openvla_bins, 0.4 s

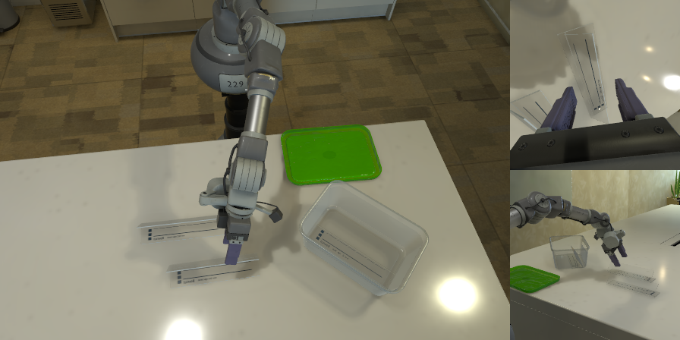R -62 197 956, -20 84 51, 13 54 -83, 60. Camera 993, 0 -54 -84

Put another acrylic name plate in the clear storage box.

124 150 145 128 128 128 163
